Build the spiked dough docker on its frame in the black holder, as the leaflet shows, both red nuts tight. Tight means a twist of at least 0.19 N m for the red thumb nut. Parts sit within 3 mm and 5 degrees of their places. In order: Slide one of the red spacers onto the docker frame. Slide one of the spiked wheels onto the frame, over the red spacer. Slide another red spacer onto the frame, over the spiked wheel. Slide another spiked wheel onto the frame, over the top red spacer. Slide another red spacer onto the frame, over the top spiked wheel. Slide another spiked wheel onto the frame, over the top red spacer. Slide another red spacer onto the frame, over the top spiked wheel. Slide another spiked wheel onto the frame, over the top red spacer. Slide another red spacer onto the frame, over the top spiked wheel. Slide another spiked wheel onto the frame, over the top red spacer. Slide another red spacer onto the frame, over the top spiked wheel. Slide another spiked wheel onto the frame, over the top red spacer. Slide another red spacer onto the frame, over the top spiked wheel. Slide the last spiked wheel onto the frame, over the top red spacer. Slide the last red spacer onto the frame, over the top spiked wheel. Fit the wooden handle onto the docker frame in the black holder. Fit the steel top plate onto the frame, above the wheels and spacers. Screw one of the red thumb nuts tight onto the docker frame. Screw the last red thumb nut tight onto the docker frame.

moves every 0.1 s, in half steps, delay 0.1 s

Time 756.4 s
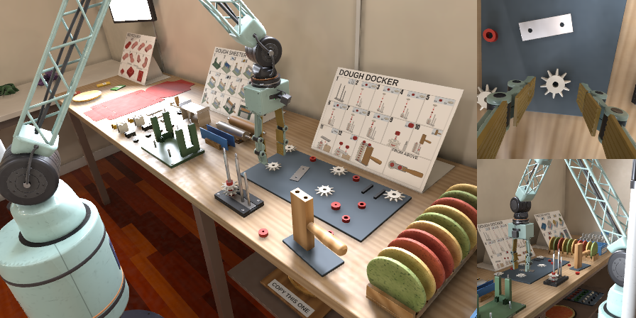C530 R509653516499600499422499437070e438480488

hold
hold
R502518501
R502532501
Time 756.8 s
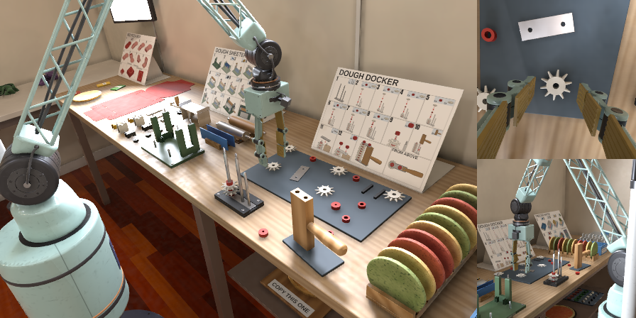C530 R509655516500600500422500437070e438480488

R500534500
R497522501
R499512502501500498500
hold
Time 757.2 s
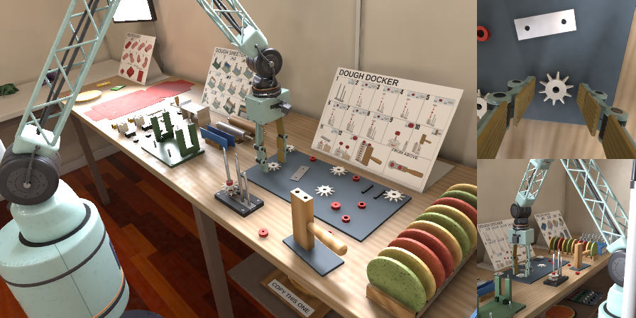C530 R509661516500600500422500437070e442483490

hold
R500500500500500500475
hold
hold
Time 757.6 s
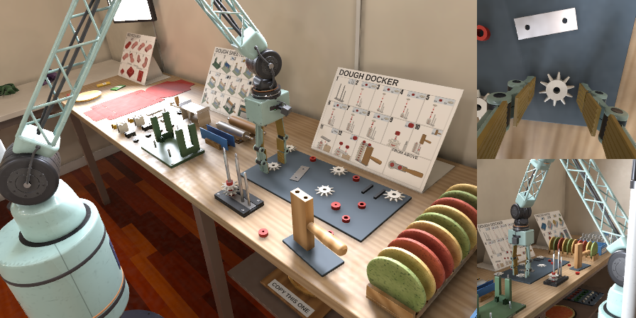C530 R509661516500600500422500437070e442483490

hold
hold
hold
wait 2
R498476496
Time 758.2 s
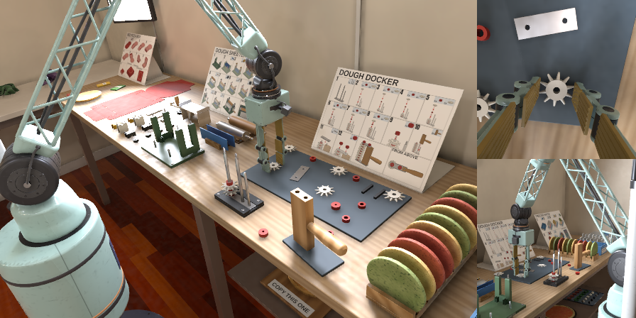C530 R509661516500600500422500437054e442483490

R493450493
R480420479
R469410467
R457404457
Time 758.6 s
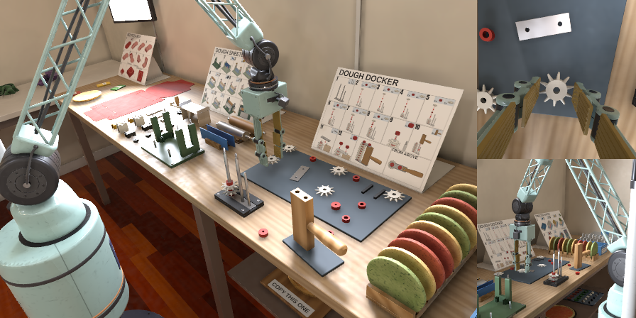C530 R507652514501600500422501437054e435477486

R455406453501498503500
R451412451
R446414447
R442420442
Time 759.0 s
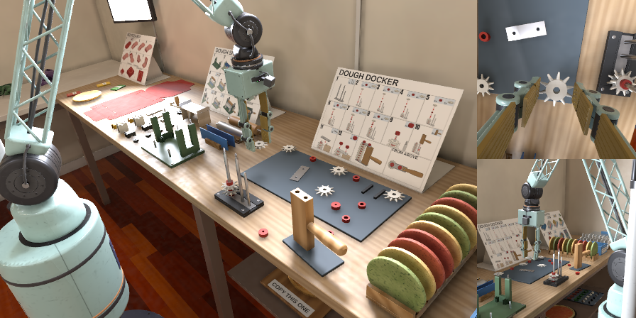C530 R497631505502600502423503436054e416465476

R440426436
R436442433497498505500
R435462432
R442486442
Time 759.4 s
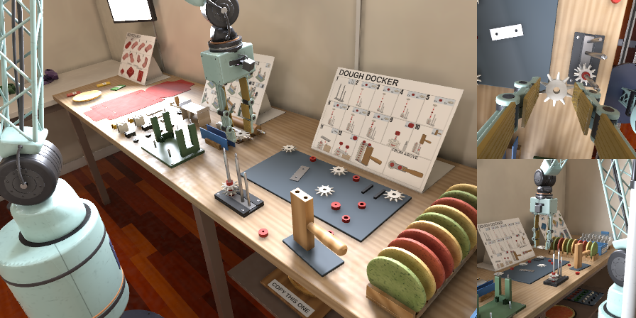C530 R484616492502600502423503436054e396456466

R457508457
R475516473495500504500
R487514484
hold
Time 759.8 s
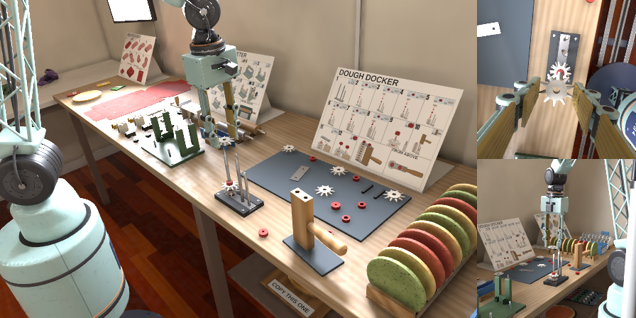C530 R475616482501600501423501436054e388453461

hold
R500500500
hold
R498502499
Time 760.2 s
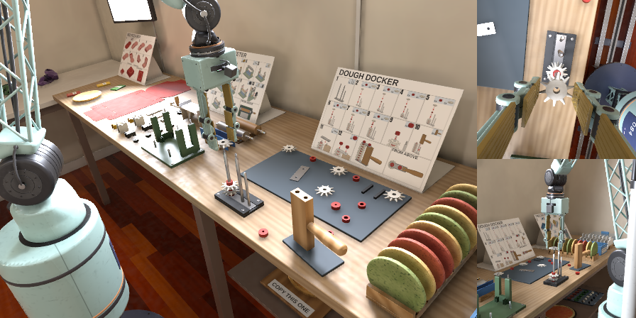C530 R474616482500600500423500436054e388453461

R499510502
R499518502
R500528500497500501500
R500534500
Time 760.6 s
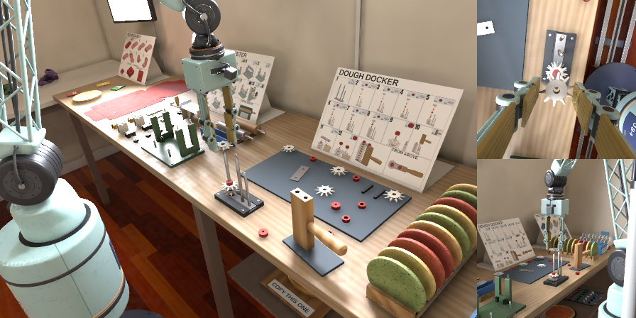C530 R474619482500600500423500436054e390454462

R500548500
R500562500
R500578500
R500586500
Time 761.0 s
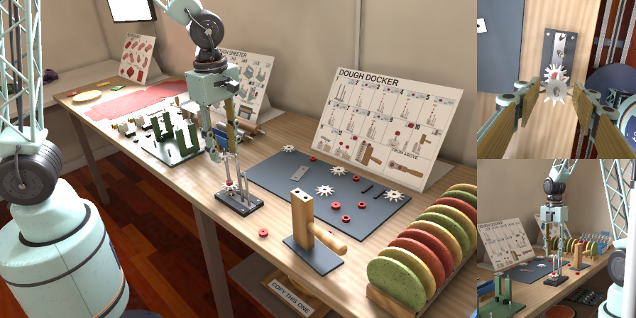C530 R474629482499600499423499436054e398456464

R500578500
R497558501
R497536501
R497522501501500498514
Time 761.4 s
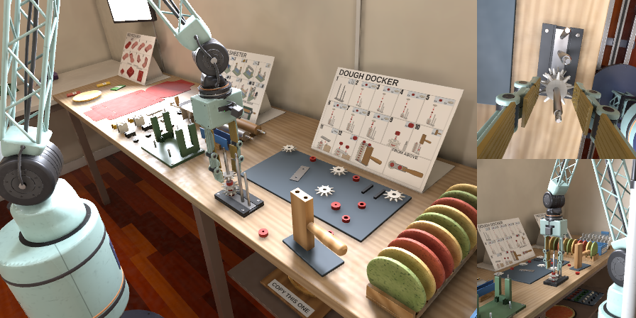C530 R474645482499600499423499436054e412462468

hold
R500502500
hold
hold
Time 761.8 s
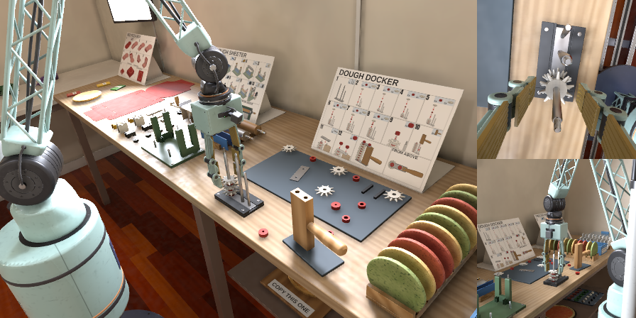C530 R474648482500600499423499436068e414463468

hold
R500476500
R500446500
R497412501
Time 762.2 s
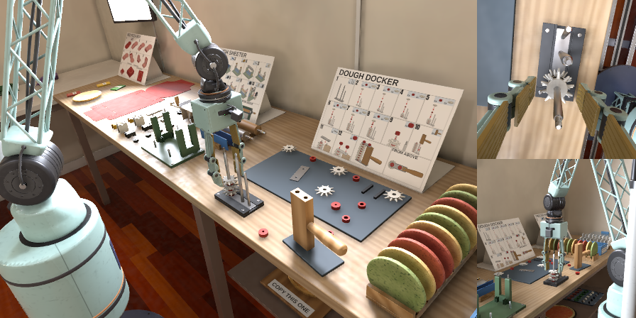C530 R474645482500600499423499436068e412462468

R502398501
R507390504
R517398511501500503468
R543420526
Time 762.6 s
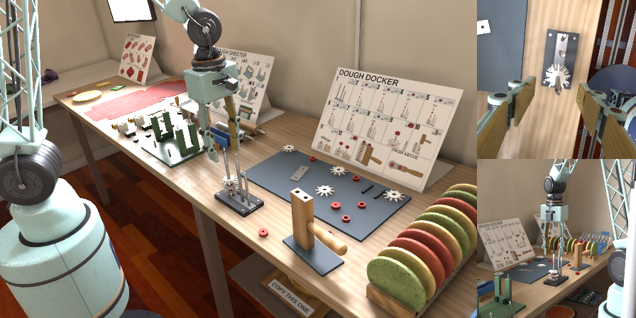C530 R474623483501600499423500436068e395455463

R570446539
R593482552
R599510557
R596532557
